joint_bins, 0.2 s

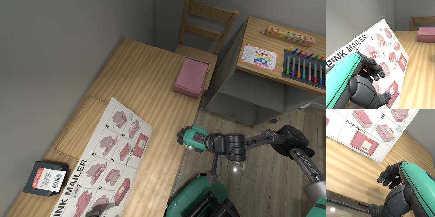R joints 54 41 -40 126 49 -95 37, 460 -103 951, -6 -2 -100, 93 36 -7, 48, tips 15 15 124, 21 78 125, 4 78 125, -13 78 121, -28 81 109. L joints 0 59 26 119 100 -67 3, 446 280 1012, 2 -55 -84, -92 32 -24, 32, tips 15 -23 124, 21 -70 125, 4 -70 125, -12 -71 122, -27 -73 109. Torso joints 225. Base. Camera 468 46 1570, 27 -25 -93, -64 -77 2

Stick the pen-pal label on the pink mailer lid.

127 128 127 128 127 129 128 128 128 128 128 128 128 128 128 128 128 128 128 128 128 128 128 115 94 161 121 130 125 90 87 128 128 128 128 128 128 128 128 128 128 128 128 128 128 128 130 128 128 128
